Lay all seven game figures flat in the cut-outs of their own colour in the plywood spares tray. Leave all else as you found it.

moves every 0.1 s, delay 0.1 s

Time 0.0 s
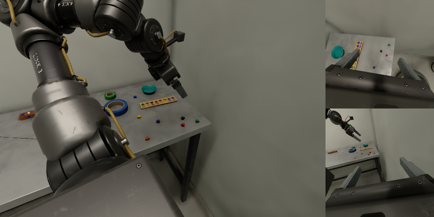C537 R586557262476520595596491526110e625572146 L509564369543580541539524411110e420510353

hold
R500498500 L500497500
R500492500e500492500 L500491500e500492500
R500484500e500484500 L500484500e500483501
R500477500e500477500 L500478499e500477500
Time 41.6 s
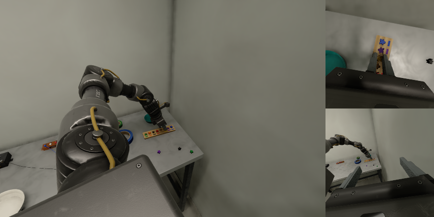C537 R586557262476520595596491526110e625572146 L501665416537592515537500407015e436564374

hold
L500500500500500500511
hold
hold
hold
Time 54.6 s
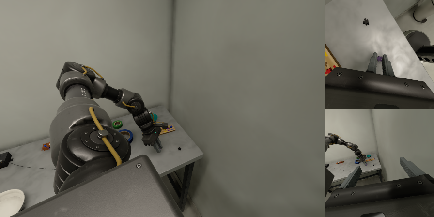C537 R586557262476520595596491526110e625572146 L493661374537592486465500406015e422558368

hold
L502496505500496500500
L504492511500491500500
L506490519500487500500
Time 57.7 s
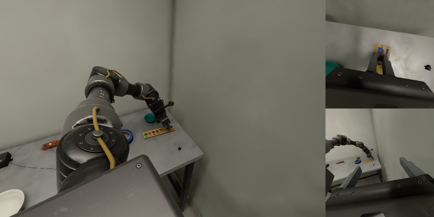C537 R586557262476520595596491526110e625572146 L506664419537592514536500407015e441565375

hold
hold
L500500499499500500512
hold
L500500500
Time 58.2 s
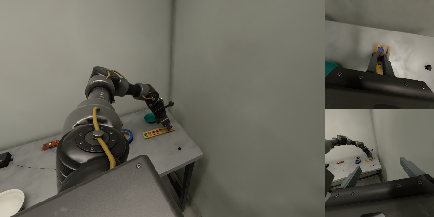C537 R586557262476520595596491526110e625572146 L506665419537592514536500407026e441566376

hold
L500496500
L500490500
L502486495500502500500
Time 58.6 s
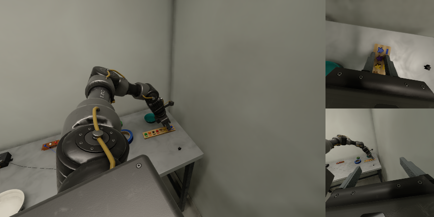C537 R586557262476520595596491526110e625572145 L506662419537592513535500406027e440565375

L505485485500505500500
L510486472500509500500
L515489459500513500500
L519493450500515500500
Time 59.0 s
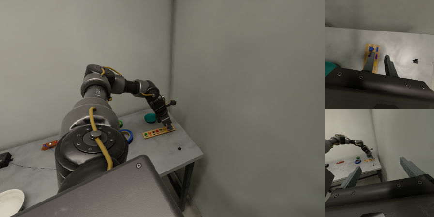C537 R586557262476520595596491526110e625572146 L511657405538592508521500402027e437562374

L519499448500515500500
L519505449500515499500
L517510455499514499500
L512512465499511500500
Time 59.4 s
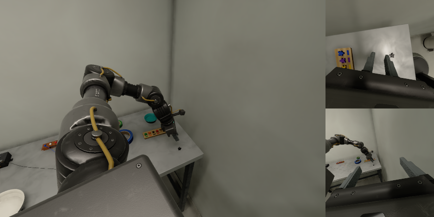C537 R586557262476520595596492526110e625572146 L519658386540592501502500400027e438564375

L507512478500508500500
L504509487500505500500
L502504495
hold
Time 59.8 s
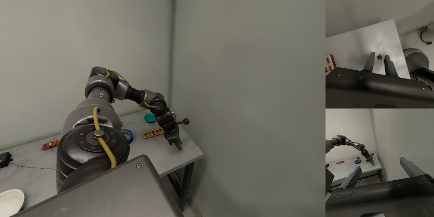C537 R586557262476520595596491526110e625572146 L521662380540592498494500400027e441566375

hold
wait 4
L500505500
L500509500500501500500
L500509500
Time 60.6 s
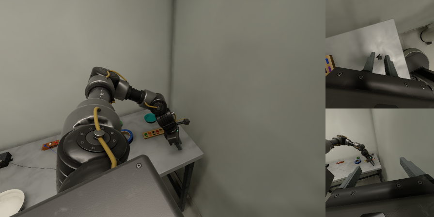C537 R586557262476520595596491526110e625572146 L521664380539592497493500400027e442566376

L500506500
hold
hold
L500500500
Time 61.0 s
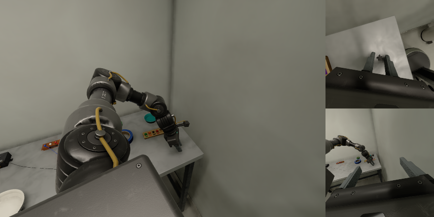C537 R586557262476520595596491526110e625572146 L521666380540592497493500400027e442567376

hold
L500500500500500500488
hold
hold
hold
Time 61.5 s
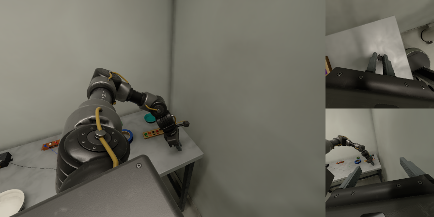C537 R586557262476520595596491526110e625572146 L521666380540592497493500400017e442567376

hold
L500497500
L500493500
L500489500
L500489499
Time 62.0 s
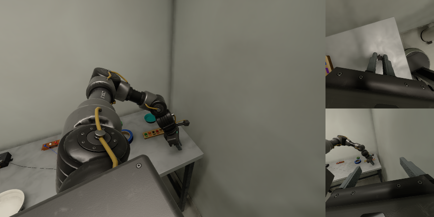C537 R586557262476520595596491526110e625572146 L521663380540592497493500400017e441566375

L500493499
hold
hold
L497496503499495500500
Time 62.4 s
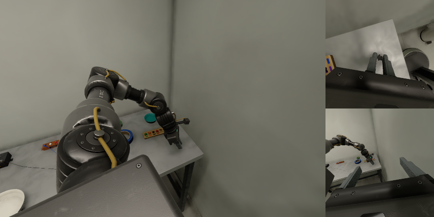C537 R586557262476520595596492526110e625572146 L521661380540592497493500400017e440565375

L494493506499489500500
L488491511500485500500
L483491514500482500500
L477492520500481500500
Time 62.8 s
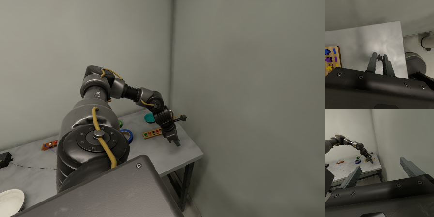C537 R586557262476520595596491526110e625572146 L516658384539592505514499401017e435563374

L472494523500481500500
L468497526501480500500
L467498527501480500500
L467500527500480500500
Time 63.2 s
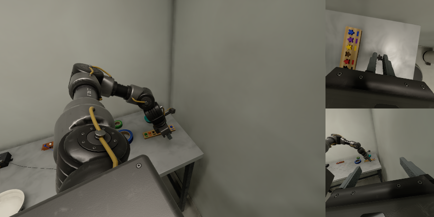C537 R586557262476520595596491526110e625572146 L501656396536592518546500411017e426560370

L468502527500481500500
L468505526500480500500
L471507523500480500500
L476508519500482500500
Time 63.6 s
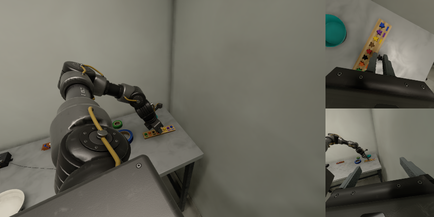C537 R586557262476520595596491526110e625572146 L489658406530592526567499426017e422558368

L480508516501483501500
L486508510501487501500
L493507505500492500500
L497504503500496500500
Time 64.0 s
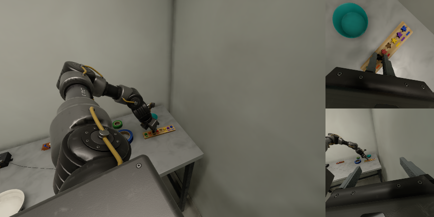C537 R586557262476520595596491526110e625572146 L483662411524592532581500441017e422558368

hold
hold
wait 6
L500501499
L501503498
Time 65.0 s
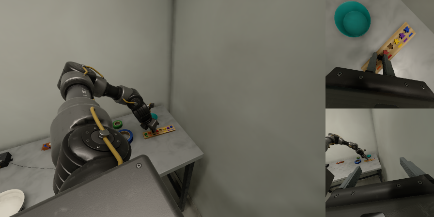C537 R586557262476520595596491526110e625572146 L483662411523592532581500441017e422559368

L501505499
L500504500
L499503500
L500503499
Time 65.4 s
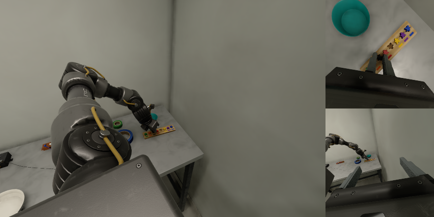C537 R586557262476520595596491526110e625572146 L483664411523592532581500441017e423559369

hold
L500500500
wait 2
L500500500500500500510
hold
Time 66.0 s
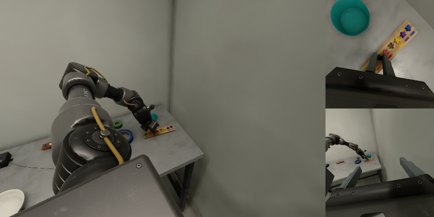C537 R586557262476520595596491526110e625572146 L483665411523592532581500441020e424559369

hold
hold
L500498500
L500493500
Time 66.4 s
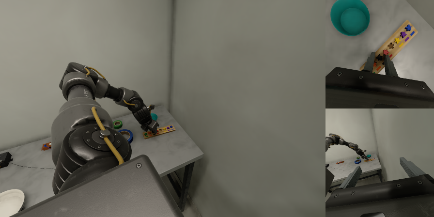C537 R586557262476520595596491526110e625572146 L483664410523592532581500441027e423559369

L501487499500499500500
L505478497500496500500
L512470494501493499500
L524470489501490499500
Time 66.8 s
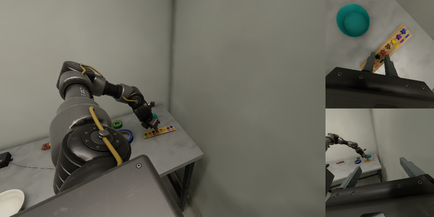C537 R586557262476520595596491526110e625572146 L486655409522591534584500446027e421557367

L533476484501489499500
L531488486501491500500
L521499492501494500500
L510503496
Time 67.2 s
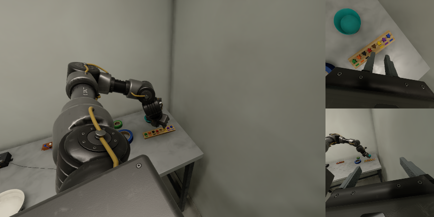C537 R586557262476520595596492526110e625572146 L497649404518591538591500457027e428560371

L502501498500499500500
L499500499
hold
hold
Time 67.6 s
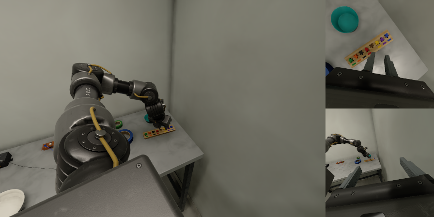C537 R586557262476520595596491526110e625572146 L498650404518591538591500458027e429560372

hold
hold
hold
L498492494500496500540
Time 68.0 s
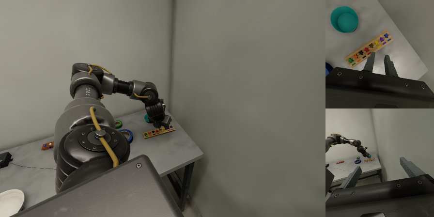C537 R586557262476520595596491526110e625572146 L498650404518591538591500458027e429560371

L496484485500492500540
L493477471500490500540
L490474462500489500540
L490478467500491501540
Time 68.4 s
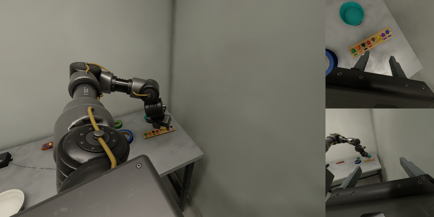C537 R586557262476520595596492526110e625572146 L495641393513591540596499471072e428558371

L494486479500493501538
L497495490
hold
hold
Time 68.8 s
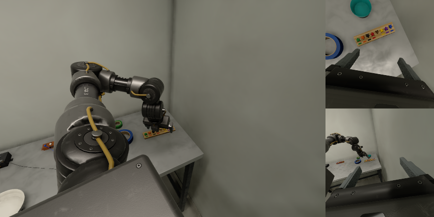C537 R586557262476520595596492526110e625572145 L493637387510591541597500477110e430558372

hold
hold
hold
hold
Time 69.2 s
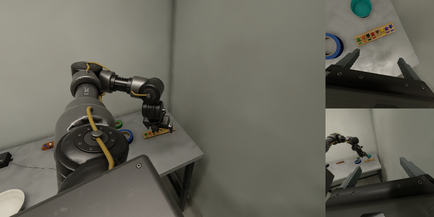C537 R586557262476520595596491526110e625572146 L493637387510591541597500477110e430558372

hold
hold
hold
hold
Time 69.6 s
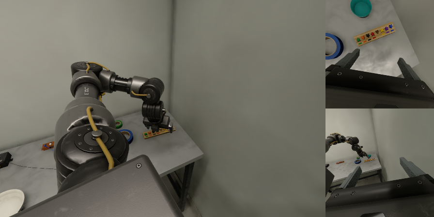C537 R586557262476520595596491526110e625572146 L493637387510591541597500477110e430558372

hold
hold
hold
hold
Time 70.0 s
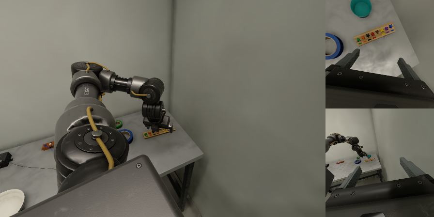C537 R586557262476520595596491526110e625572146 L493637387510591541597500477110e430558372

done
